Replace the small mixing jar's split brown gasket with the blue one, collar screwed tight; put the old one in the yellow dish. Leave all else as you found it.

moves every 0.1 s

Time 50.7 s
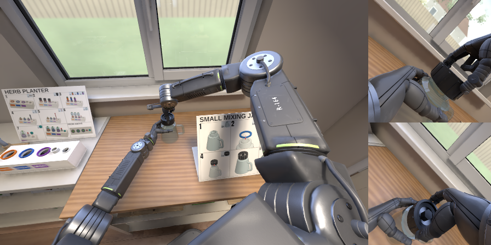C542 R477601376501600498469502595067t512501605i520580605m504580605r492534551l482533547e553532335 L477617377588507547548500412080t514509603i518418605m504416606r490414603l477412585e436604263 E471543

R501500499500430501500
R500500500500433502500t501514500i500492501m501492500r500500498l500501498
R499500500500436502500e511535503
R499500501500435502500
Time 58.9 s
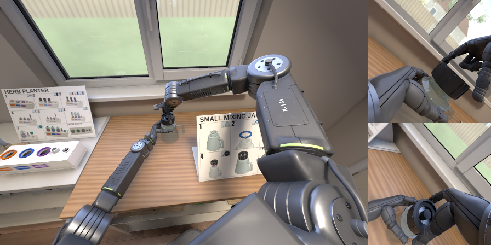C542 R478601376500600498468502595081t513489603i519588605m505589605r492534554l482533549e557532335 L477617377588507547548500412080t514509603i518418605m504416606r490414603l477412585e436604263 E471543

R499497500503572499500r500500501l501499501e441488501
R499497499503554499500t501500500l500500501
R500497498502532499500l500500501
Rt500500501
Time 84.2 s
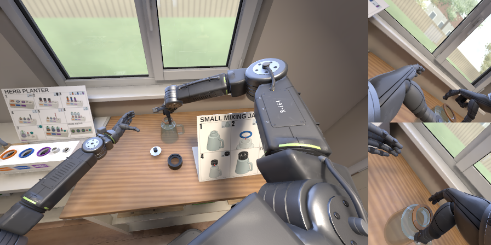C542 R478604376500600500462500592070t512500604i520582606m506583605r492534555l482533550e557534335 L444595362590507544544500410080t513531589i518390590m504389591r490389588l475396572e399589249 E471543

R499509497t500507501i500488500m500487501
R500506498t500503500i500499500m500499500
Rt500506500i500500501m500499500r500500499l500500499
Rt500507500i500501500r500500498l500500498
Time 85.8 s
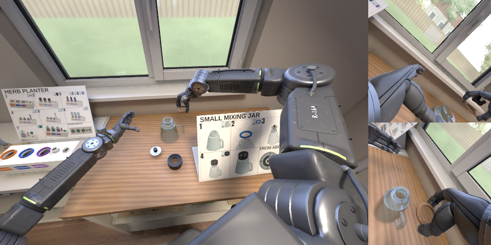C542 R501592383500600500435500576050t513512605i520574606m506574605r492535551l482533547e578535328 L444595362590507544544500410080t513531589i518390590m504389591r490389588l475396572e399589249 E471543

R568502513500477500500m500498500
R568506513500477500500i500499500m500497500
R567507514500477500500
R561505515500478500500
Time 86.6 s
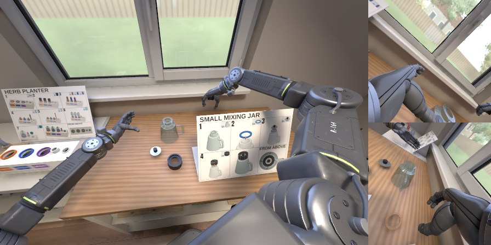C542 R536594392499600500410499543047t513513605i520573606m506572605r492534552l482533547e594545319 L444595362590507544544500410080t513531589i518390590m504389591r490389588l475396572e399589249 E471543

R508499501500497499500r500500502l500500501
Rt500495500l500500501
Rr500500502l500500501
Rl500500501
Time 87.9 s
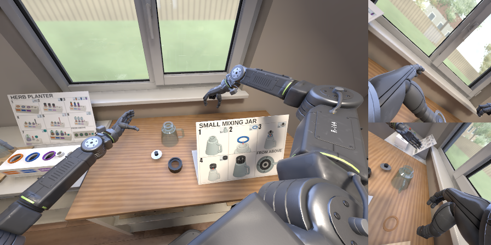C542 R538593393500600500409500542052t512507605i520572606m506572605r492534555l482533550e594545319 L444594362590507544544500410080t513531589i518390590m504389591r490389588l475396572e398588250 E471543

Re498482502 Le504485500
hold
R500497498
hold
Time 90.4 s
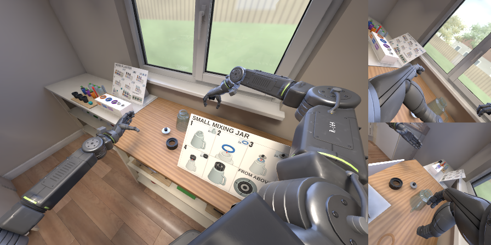C542 R537595393500600500409500542052t512507605i520572606m506572605r492534555l482533550e592546319 L444595363590507544544500410080t513531589i518390590m504389591r490389588l475396572e396589252 E471543

B473470539
B479477531
B485484522
B491491513
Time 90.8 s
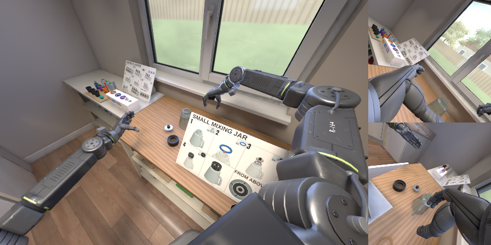C542 R537595393500600500409500542052t512507605i520572606m506572605r492534555l482533550e592546320 L444595362590507544544500410080t513531589i518390590m504389591r490389588l475396572e397590250 E471543

hold
hold
hold
hold
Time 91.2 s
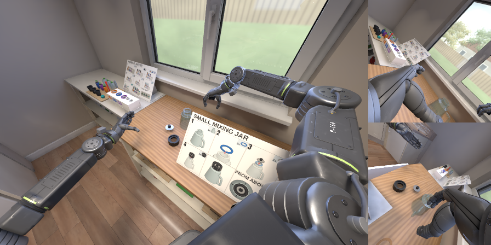C542 R538595393500600500409500542052t512507605i520572606m506572605r492534555l482533550e594546319 L444596362590507544544500410080t513531589i518390590m504389591r490389588l475396572e399589249 E471543

hold
Rm500499500
Rt500497500i499504500m499492497
Rt500492500i496509500m499478487
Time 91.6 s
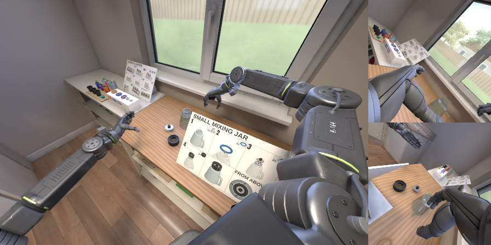C542 R538594393500600500409500542052t512506605i519574606m505566603r492534555l482533550e594546319 L444595362590507544544500410080t513531589i518390590m504389591r490389588l475396572e399589249 E471543

Rt500488500i494515499m499471472
Rt500486499i495513498m500475464
Ri497507498m501488473
Rt500494498
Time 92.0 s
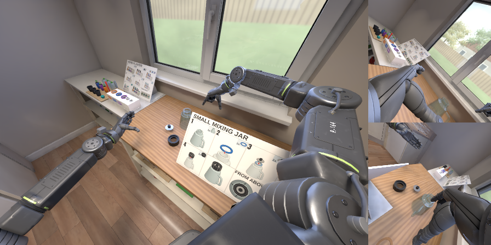C542 R538595393500600500409500542059t512491604i513588604m505537566r492534555l482533550e594546319 L444595362590507544544500410080t513531589i518390590m504389591r490389588l475396572e399589249 E471543

Rm500499495
hold
R500502500500499500500t500508501i499496501
R502511504500496500500t500512498i499491500
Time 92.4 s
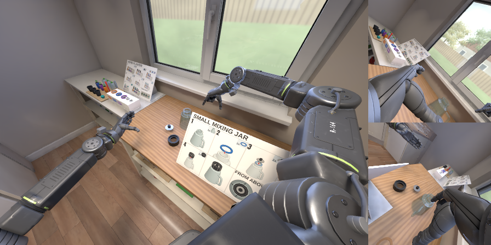C542 R538595393500600500409500541055t512494604i513586605m505536563r492534555l482533550e594546320 L444595362590507544544500410080t513531589i518390590m504389591r490389588l475396572e399589249 E471543

R506523508500492500500t500515492i499489496
R512539510500490500500t500513487i500488488
R519549507501491500500t501510489i501489487
R526555495501498500500t501510494i501490492
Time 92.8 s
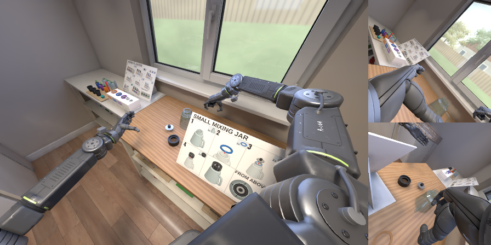C542 R542607396500600499405500532030t513511591i513569593m505536563r492534555l482533550e590549323 L444595362590507544544500410080t513531589i518390590m504389591r490389588l475396572e399589249 E471543

R530556483501506500500t501510498i501490497
R532555473501513500500t501512500i501490500
R531555470501517500500t500504500i500499499
R527557471500517500500t499499499i500499499m500500498r500500499l500500499
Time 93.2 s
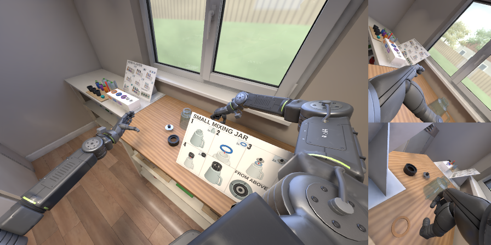C542 R552626389500600500410500544016t514521591i514561591m505536563r492534555l482533550e597554317 L444595362590507544544500410080t513531589i518390590m504389591r490389588l475396572e399589249 E471543

R522558476500514500500t500495500i501496500m500500499r500499501l500500501
R516556483t500499500i500495501e498512502
R510550489t501503500i501496500l500500501
R505539494t500505500i500497500
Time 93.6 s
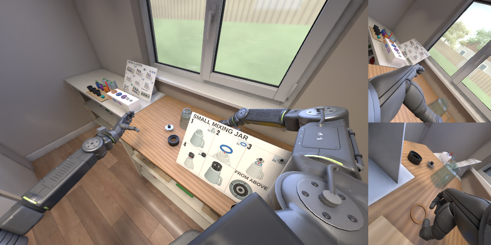C542 R557644384500600500415500553014t514520590i515556592m505536562r492533556l482533550e598558315 L444595362590507544544500410080t513531589i518390590m504389591r490389588l475396572e399589249 E471543

R503527496
R501514497t500502500i500499500
Rt500501499i500497499r500501499l500500499
Rt500499500i500499500
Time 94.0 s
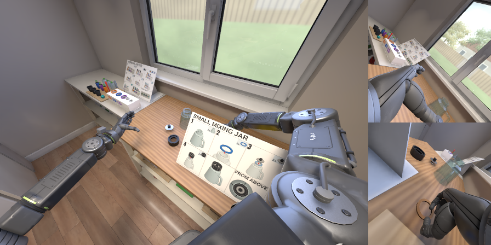C542 R557649383500600500415500553010t514523590i515554591m505536562r492534555l482533550e596561317 L444595362590507544544500410080t513531589i518390590m504389591r490389588l475396572e399589249 E471543

Rt500499500i500499500
Rt501501500i500501500
Rr500500501l500500501
hold
Rt500501500
R499498499
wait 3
R499504500
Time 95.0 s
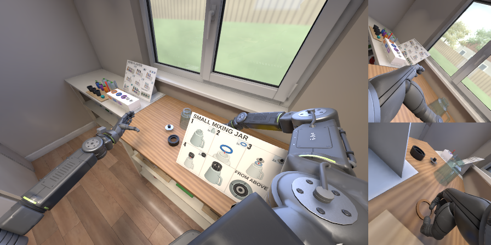C542 R557649384500600500415500553009t515524590i515555591m505536562r492534556l482533550e596561317 L444595362590507544544500410080t513531589i518390590m504389591r490389588l475396572e399589249 E471543

R498510501
R498515501e492514505
R498516500e492515505
R498514499e494513502
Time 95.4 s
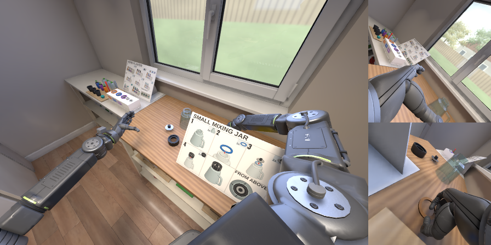C542 R557654384500600500415500553009t515524590i515555591m505536562r492534556l482533550e594564318 L444595362590507544544500410080t513531589i518390590m504389591r490389588l475396572e399589249 E471543

R499510499e495510502
Re497507501
hold
hold
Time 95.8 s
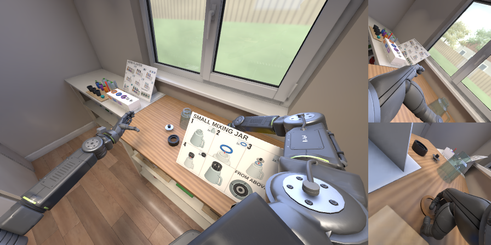C542 R556656384500600500415500553009t515524590i515555591m505536562r492534556l482533550e594566318 L444595362590507544544500410080t513531589i518390590m504389591r490389588l475396572e399589249 E471543

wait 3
R500500499
hold
hold
R500500498
hold
hold
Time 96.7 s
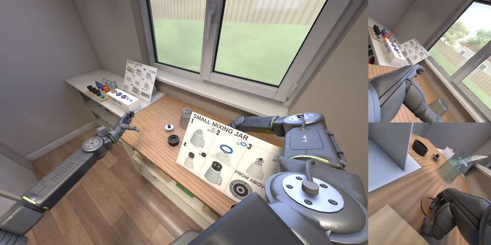C542 R557656384500600500415500553009t515524590i515555591m505536562r492534556l482533550e594566318 L444595362590507544544500410080t513531589i518390590m504389591r490389588l475396572e399589249 E471543

hold
R499499499t500502500i500498500
Rt500504500i500495500
Rt500504500
Ri501495500
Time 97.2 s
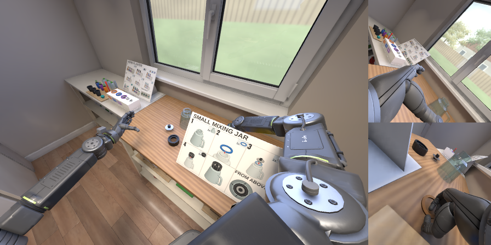C542 R556656384500600500415500553004t515527590i515551591m505536562r492534556l482533550e594566318 L444595362590507544544500410080t513531589i518390590m504389591r490389588l475396572e399589249 E471543

Rt500502500i501495500
hold
Rt500502500i500495500
Rt500503500i500496500
Rt500499500i499500500
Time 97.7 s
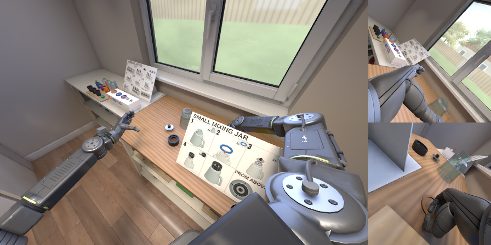C542 R556656384500600500415500553000t515529591i516546592m505536562r492534556l482533550e594566318 L444595362590507544544500410080t513531589i518390590m504389591r490389588l475396572e399589249 E471543

Rt500501499i500498499r500500499l500500499
R500500499t501503498i501497498m500500498r500500497l501500498
Rm500500497
Rt500504498i501496498l501500498
Rm500500497r500500498l500500498
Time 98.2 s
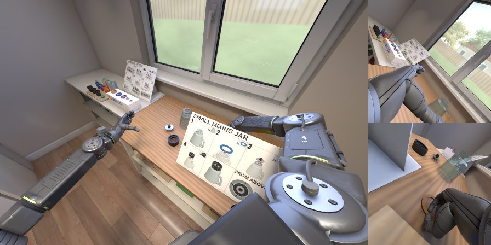C542 R556656385500600500415500553000t515529590i516546591m505536558r492534553l483533548e593566318 L444595362590507544544500410080t513531589i518390590m504389591r490389588l475396572e399589249 E471543

Rr500500498l500500498
Rm501500497r500500498l500500498
Rr500500498l500500498
R500497499
R500493499m500501499r500501498l500501498
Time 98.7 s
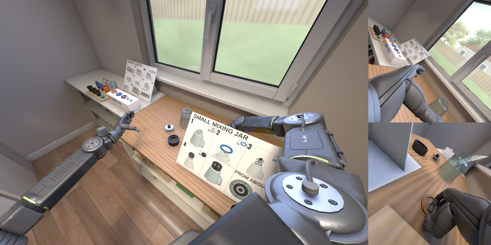C542 R557656384500600500415500553000t515529590i516546591m506536555r492534550l482533545e593566318 L444595362590507544544500410080t513531589i518390590m504389591r490389588l475396572e399589249 E471543

R500489498
R499486498
R499484498500499500500
R500482499500497500500
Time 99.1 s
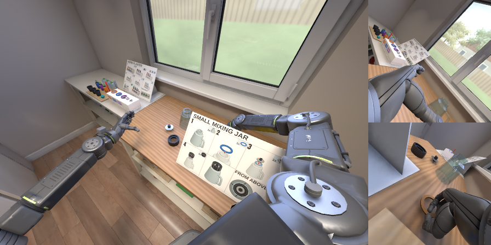C542 R557652384500600500415500552000t514530590i516546592m506537555r492535549l482534544e595564317 L444595362590507544544500410080t513531589i518390590m504389591r490389588l475396572e399589249 E471543

R498475503500493500500
R497465510500488500500
R503458519500482500500
R517458527500478499500
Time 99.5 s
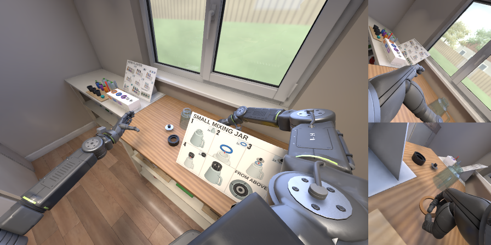C542 R557641388500600500408500540000t514530590i516546591m506537555r492535549l482534544e595562318 L444595362590507544544500410080t513531589i518390590m504389591r490389588l475396572e399589249 E471543

R530467517500475500500t501503499
R540481494500475500500t501504499i500496498r499501499
R538494470500475501500
R527503453500477500500m500500499
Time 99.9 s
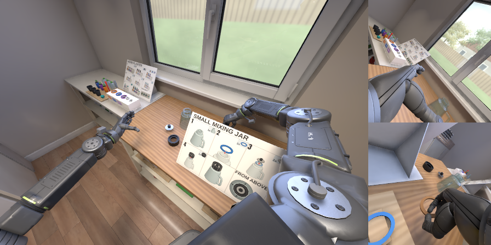C542 R568636387500600500401500513000t514530590i516546592m506537555r491536548l482534544e593562319 L444595362590507544544500410080t513531589i518390590m504389591r490389588l475396572e399589249 E471543

R514506450500480500500
R506506457500485500500
R502504470499490500500
R501502483
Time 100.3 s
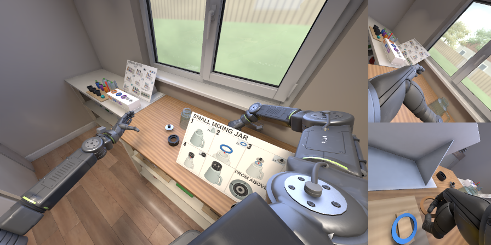C542 R571638375500600501400500497000t514530590i516546592m506537554r491536548l482534544e600560313 L444595362590507544544500410080t513531589i518390590m504389591r490389588l475396572e399589250 E471543

hold
Rt501503499i501497498m500500501
Rt501502499m500500502r500499501l500500501
Rr500499502
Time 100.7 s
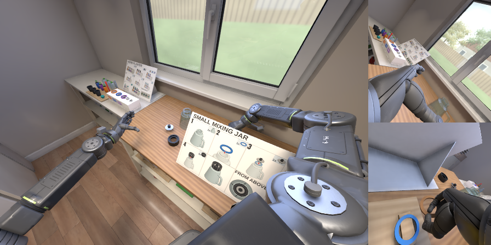C542 R571638374500600500400500496000t514529591i516545591m506537555r491535549l482534544e601560312 L444595362590507544544500410080t513531589i518390590m504389591r490389588l475396572e399589249 E471543

Rm500500502l500500502
Ri500498499
B496498498
B485493491
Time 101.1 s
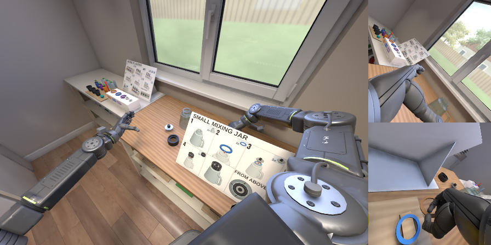C543 R571638373501600500400501496000t515529590i516545591m506537557r491535550l482534546e601560312 L444596362590507544544500410080t513531589i518390590m504389591r490389588l475396572e399589249 E471543

B471486483
R504498495501500501500 B460481477
B457480475
B462482478
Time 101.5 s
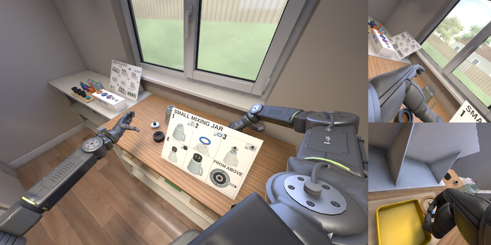C542 R571638373499600500400499496000t515529590i516545591m506537557r491535550l482534546e597559314 L444594362590507544544501410080t513531589i518390590m504389591r490389588l475396572e395589250 E471543

R496500501 B475488485
hold
hold
hold
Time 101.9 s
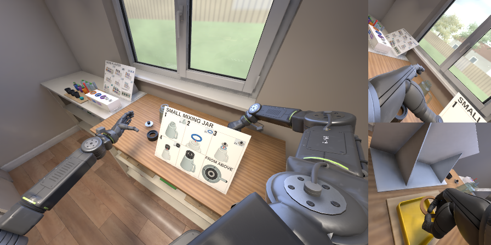C542 R570638374500600500400500496000t515529590i516545591m506537557r491535550l482534546e601560312 L443595362590507544544500410080t513531589i518390590m504389591r490389588l475396572e399589249 E471543

hold
hold
hold
hold
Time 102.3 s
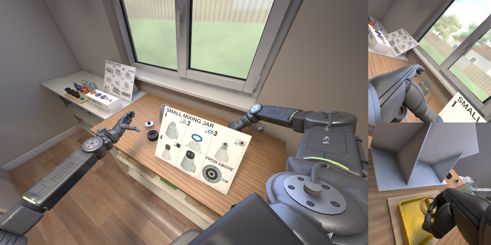C542 R571638374500600500400500496000t515529590i516545591m506537557r491535550l482534546e600560313 L444595362590507544544500410080t513531589i518390590m504389591r490389588l475396572e398589250 E471543

hold
hold
hold
hold
